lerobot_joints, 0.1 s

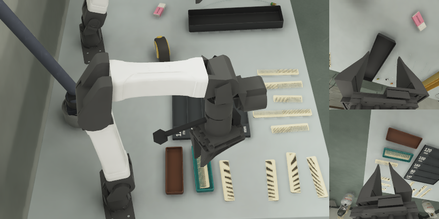R joints -2 -4 104 81 91 -17, 266 -323 141, -2 -2 -100, -27 96 -1, 25. L joints 0 25 73 82 89 3, 398 293 127, 0 -2 -100, -5 100 -2, 75. Camera 116 -976 1110, 8 64 -76, 98 -19 -6
{"right_j1.pos": -1.9, "right_j2.pos": -4.2, "right_j3.pos": 104.3, "right_j4.pos": 80.9, "right_j5.pos": 90.9, "right_j6.pos": -17.4, "right_grip.pos": 33, "left_j1.pos": 0.1, "left_j2.pos": 24.6, "left_j3.pos": 73.2, "left_j4.pos": 82.0, "left_j5.pos": 88.6, "left_j6.pos": 2.9, "left_grip.pos": 100}

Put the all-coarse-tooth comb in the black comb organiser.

{"right_j1.pos": 4.3, "right_j2.pos": -4.2, "right_j3.pos": 109.1, "right_j4.pos": 75.3, "right_j5.pos": 90.9, "right_j6.pos": -25.8, "right_grip.pos": 33, "left_j1.pos": 0.1, "left_j2.pos": 24.6, "left_j3.pos": 73.2, "left_j4.pos": 82.0, "left_j5.pos": 88.6, "left_j6.pos": 2.9, "left_grip.pos": 100}
